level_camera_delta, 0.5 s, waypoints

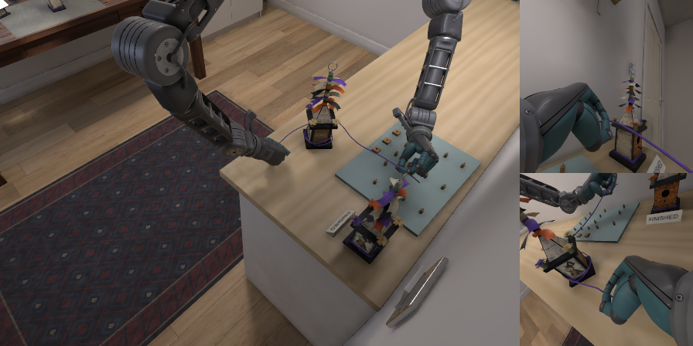R 68 772 721, 22 60 77, 83 30 -46, 0, tips 18 39 106, 20 49 107, 7 45 63, -11 43 56. L 383 677 528, -61 45 -65, -29 64 71, 0, tips 17 -39 106, 20 -48 107, 7 -45 63, -10 -43 56. Base. Camera 1612, 1 79 62, 100 -1 0

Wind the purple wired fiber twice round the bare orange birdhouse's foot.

R500500500501500500500t500502498i500500497m500500502r501500502 L496502497499499500500t501491496i502507495m500500500r500500500 B500500500
